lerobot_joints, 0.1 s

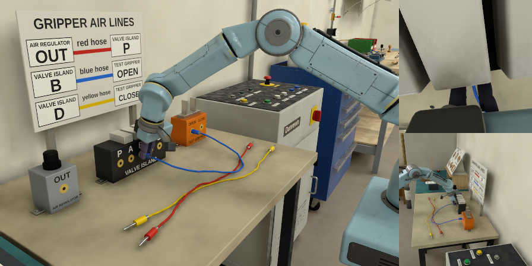R joints -15 56 9 69 -33 47 21, 724 217 57, 30 -1 -95, 0 -100 1, 13. Torso joints 531. Base. Camera 83 876 436, 53 -78 -33, -82 -57 1
{"j1.pos": -15.4, "j2.pos": 55.6, "j3.pos": 8.7, "j4.pos": 69.2, "j5.pos": -33.0, "j6.pos": 47.2, "j7.pos": 21.2, "grip.pos": 18, "t1.pos": 531.3, "forward.pos": 0.0, "left.pos": 0.0, "turn_left.pos": 0.0}

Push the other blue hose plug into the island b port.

{"j1.pos": -15.2, "j2.pos": 57.0, "j3.pos": 8.8, "j4.pos": 66.5, "j5.pos": -33.1, "j6.pos": 48.1, "j7.pos": 20.0, "grip.pos": 0, "t1.pos": 531.3, "forward.pos": 0.0, "left.pos": -0.1, "turn_left.pos": 0.0}
